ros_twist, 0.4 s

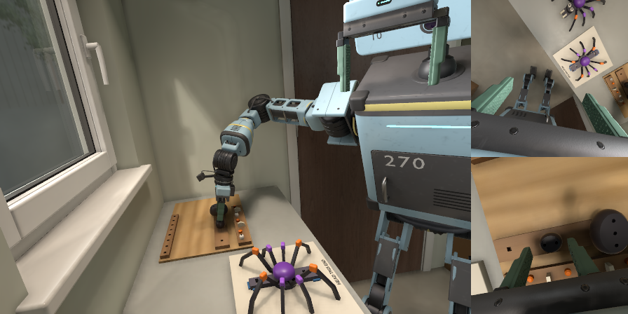R 340 -587 841, 18 -15 -97, -65 -76 -1, 56. L 431 -34 1272, 0 0 -100, 0 -100 0, 110. Base. Camera 888 70 1290, -69 -68 -27, -67 73 -12

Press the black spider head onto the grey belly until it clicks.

right_twist: {linear: {x: -0.001, y: -0.005, z: -0.019}, angular: {x: 0.01, y: 0.01, z: -0.02}}
right_gripper: {position: 0.056}
left_twist: {linear: {x: 0.000, y: 0.000, z: 0.000}, angular: {x: 0.00, y: 0.00, z: 0.00}}
left_gripper: {position: 0.110}
cmd_vel: {linear: {x: 0.000, y: 0.000}, angular: {z: 0.000}}
